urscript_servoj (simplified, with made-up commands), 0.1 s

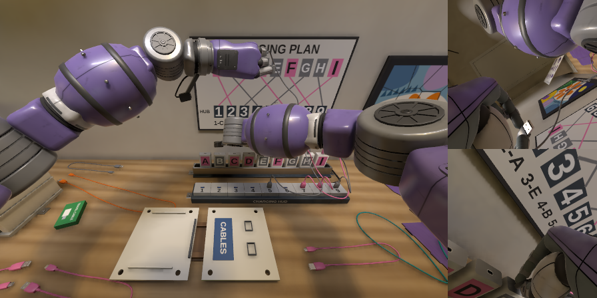R joints 129 14 -112 71 44 -86 81, 699 -145 110, 13 -48 -87, 90 -32 31, 0, tips 6 47 121, 17 56 126, 7 45 63, -10 43 55. L joints 122 27 -66 82 127 -33 -125, 639 -90 400, 79 -61 -5, 61 79 0, 4, tips 17 -33 107, 18 -59 108, 6 -45 63, -10 -43 57. Torso joints 341. Base. Head 0 33. Camera 199 1 442, 84 0 -54, 0 -100 0
right: servoj([2.2556, 0.2402, -1.9583, 1.2438, 0.7733, -1.5051, 1.4146])
right: rq_move(255)
right: set_thumb([0.006, 0.047, 0.121])
right: set_index([0.017, 0.056, 0.126])
right: set_middle([0.007, 0.045, 0.063])
right: set_ring([-0.010, 0.043, 0.055])
left: servoj([2.1289, 0.4647, -1.1585, 1.4250, 2.2137, -0.5691, -2.1865])
left: rq_move(245)
left: set_thumb([0.017, -0.033, 0.107])
left: set_index([0.018, -0.059, 0.108])
left: set_middle([0.006, -0.045, 0.063])
left: set_ring([-0.010, -0.043, 0.057])
set_torso([0.341])
set_base([0.000, 0.000, 0.0000])
set_head([-0.0012, 0.5713])

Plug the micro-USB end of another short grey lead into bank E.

right: servoj([2.2734, 0.3100, -1.9435, 1.3177, 0.7901, -1.4160, 1.3155])
right: set_thumb([0.018, 0.069, 0.110])
right: set_index([0.022, 0.025, 0.110])
left: servoj([2.1290, 0.4647, -1.1570, 1.4233, 2.2148, -0.5709, -2.1880])
left: rq_move(255)
left: set_thumb([0.018, -0.038, 0.104])
left: set_index([0.019, -0.055, 0.106])
